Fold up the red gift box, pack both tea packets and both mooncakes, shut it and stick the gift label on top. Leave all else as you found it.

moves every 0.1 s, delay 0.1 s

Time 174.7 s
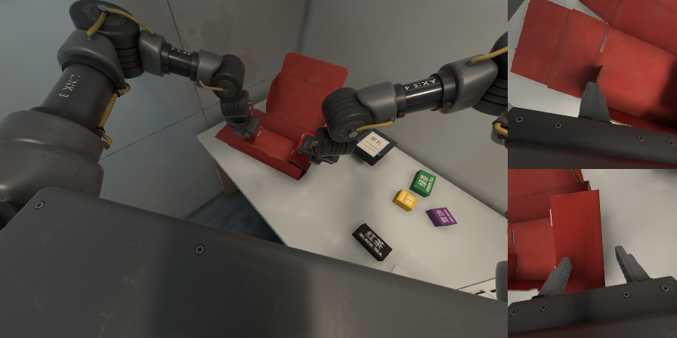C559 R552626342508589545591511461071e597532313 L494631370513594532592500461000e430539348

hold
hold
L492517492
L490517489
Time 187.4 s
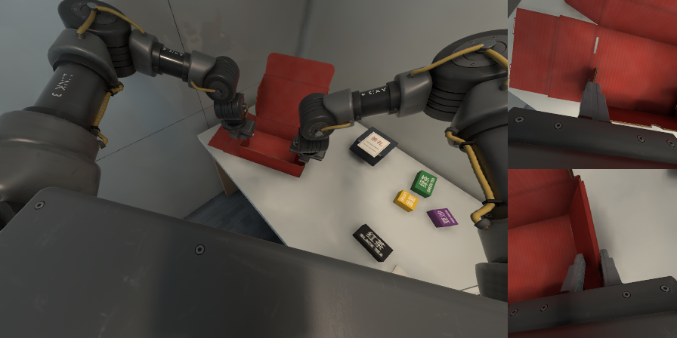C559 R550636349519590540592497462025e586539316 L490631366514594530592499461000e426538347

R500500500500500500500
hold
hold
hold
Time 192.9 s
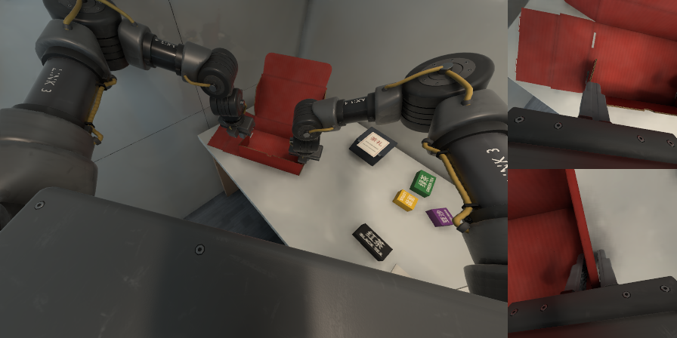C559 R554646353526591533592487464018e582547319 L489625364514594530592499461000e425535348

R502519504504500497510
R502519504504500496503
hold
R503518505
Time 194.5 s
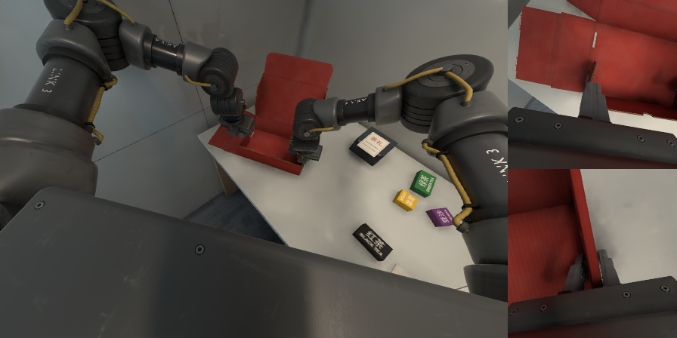C559 R553647353525592531593487465023e582547319 L490625364514594531592499461000e425535348

R504511504506501496495
R504504503
R504496503
R503491502506500495490
R501493501
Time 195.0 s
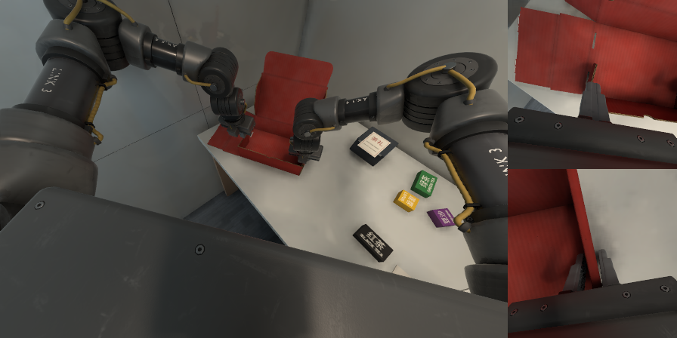C559 R553645352526591533592487463019e582546317 L489625364514594530592499461000e425534346

R501496500502500497500
R502504500
R502509501
R502513502e492508502
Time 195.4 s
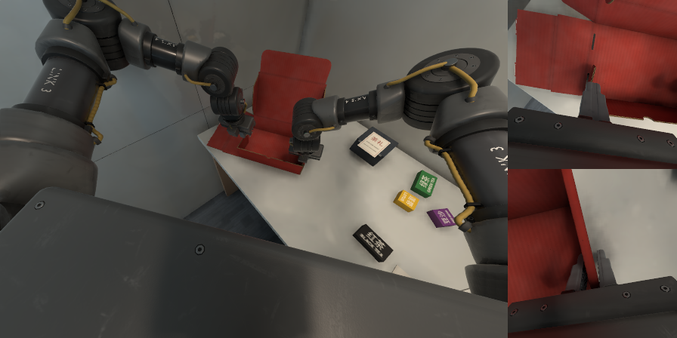C559 R553644352527589536592487463017e581545318 L489625364514594530592499461000e425534346

R502513502e489507503
R502515502
R502516501
R502518501
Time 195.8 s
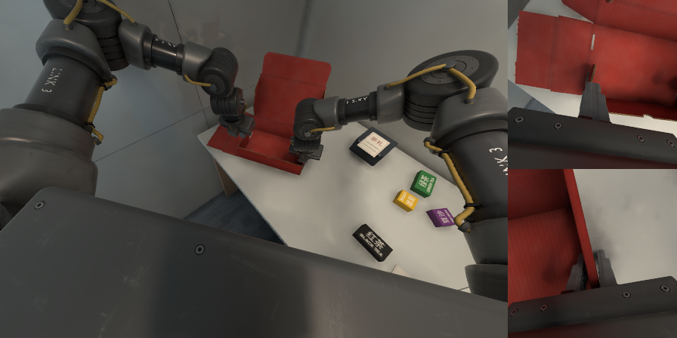C559 R554646353525591533593487465017e582546318 L489625364514594530592499461000e425535347

R502520501
hold
R502519501503501496510
R502519501504501496503
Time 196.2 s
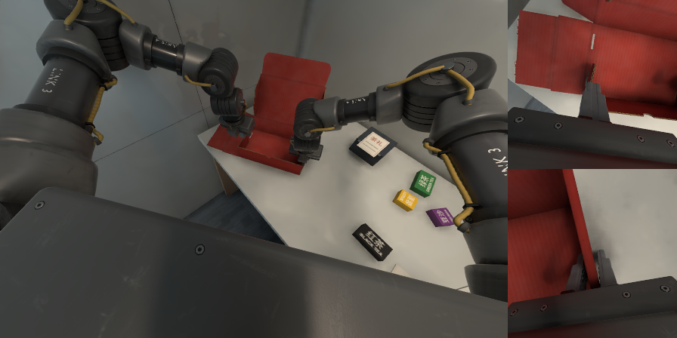C559 R554646354525591533593487464017e582547318 L489625364514594530592499461000e425535347

hold
hold
R502518502
hold
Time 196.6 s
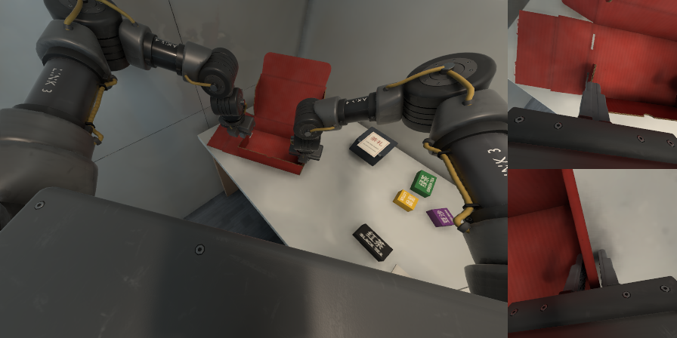C559 R554647353525592531593487465021e582547318 L489625364514594530592499461000e425535347

hold
hold
R501509503506499496494 L501495503
R501502503507497496500 L500488502499498500500
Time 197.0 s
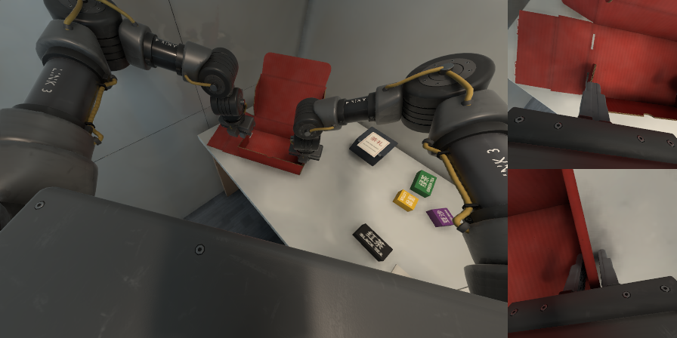C559 R554647353525592531593487465020e582547318 L489625364514594530592499461000e425535347

R505501503507497496500 L498489499495489497500
R510502501506497496500 L496496494490479494500
R514503499504497496500 L495500492488473492500
R515504498503497497500 L495501493487472491500
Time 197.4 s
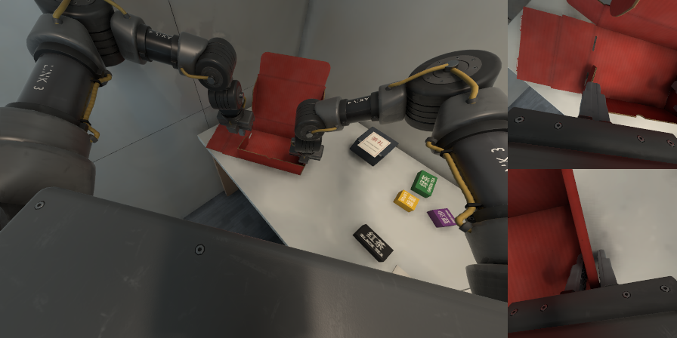C559 R554646353525590535594487467018e583546317 L489621363514596526596493475000e423532346

R515505498502496497500 L496501494487472491500e486505498
R515505498502496497500 L497500494487472491500e484503497
R515505498502496497500 L498500495488472491500e484505497
R515505498502497498500 L500500500488472491500e485509497
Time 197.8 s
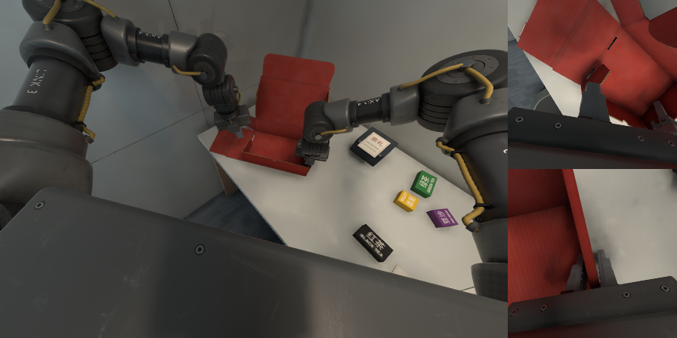C559 R559646352524590536595487471018e588545316 L487621360518597515597480516000e418534345

R515504499502496498500 L510501513489473491500
R516504499 L519503526490474491500
R516504499503496497500 L527503536492475491500
R515504498 L530503541493476491500
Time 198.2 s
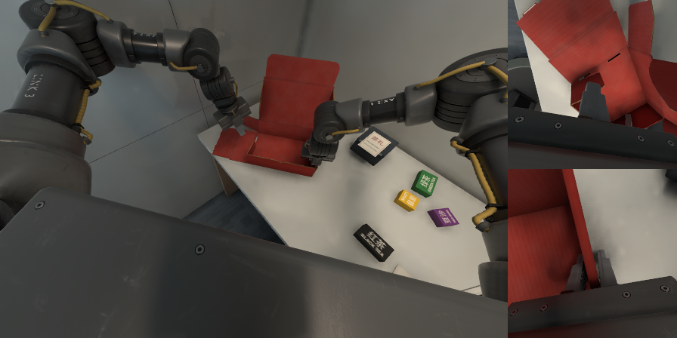C559 R564645351522590537596487475018e594543315 L490621364526596508580474554000e415538345

R514504498502496498500 L531504544493477491500
R515505498502496498500e514506496 L531504545493477490500
R515505498502496498500e515507495 L531504545494477490500
R515504498502496498500e516510495 L531503545494476491500
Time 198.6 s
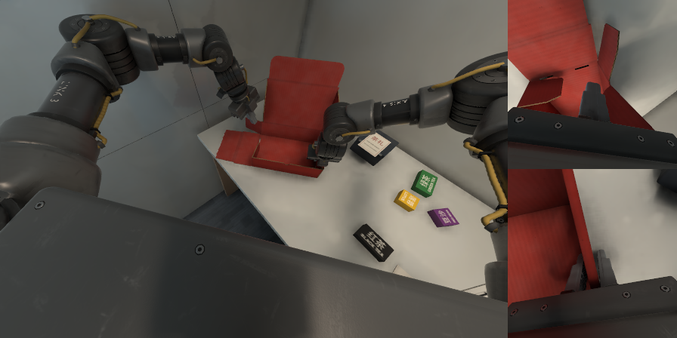C559 R568645350521590538597487478018e600543313 L500622379534594508558472577000e424544347

R515504498 L531504545494476491500
R514504499503497498500 L530503543494478491500
R510504500503497497500 L519501528497486494500e528504500
L508501511499494498500
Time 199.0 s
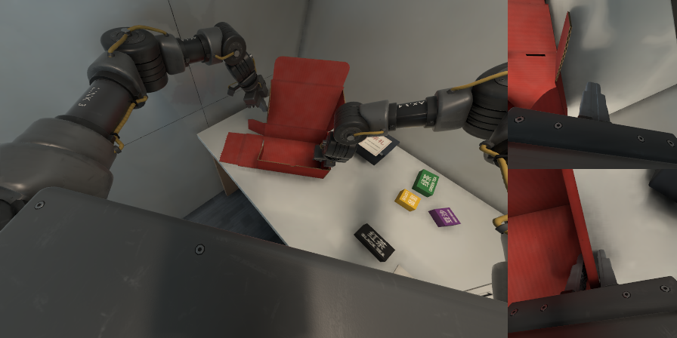C559 R573644349519590538597487482018e606544310 L513622399544589513522476594000e439549348

hold
hold
hold
hold
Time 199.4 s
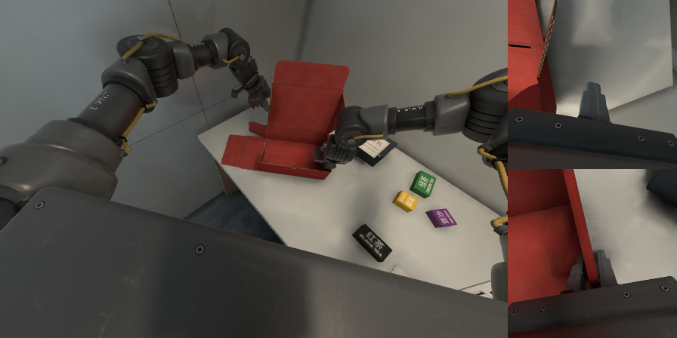C559 R574646349519590539598486483018e607546310 L515625402545588514516476596000e442552348

hold
L501499499
L501498498
hold
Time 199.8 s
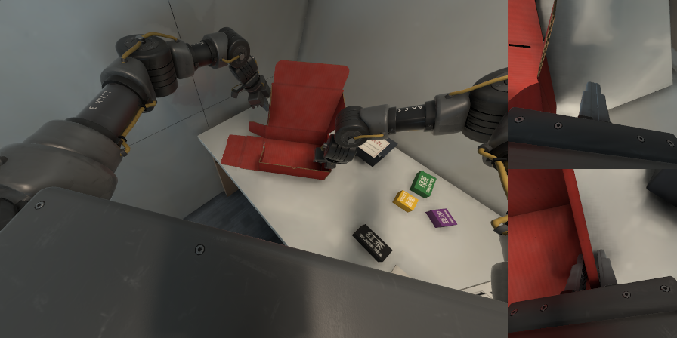C559 R574646349519590539598486483018e607545310 L515625401545588514516476596000e442552348

hold
hold
L492519498499499501500
L484538497499498501500
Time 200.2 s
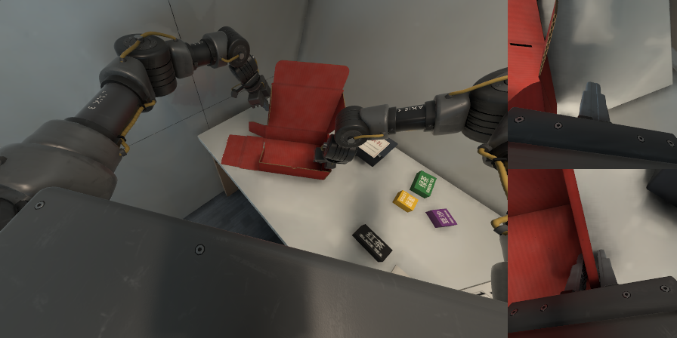C559 R574646349519590539598486483018e607545310 L515624401545588515516476596000e441551348

L481552496498498501500
L483550495498499501500
L478533487496499504500
L471513479495499505500
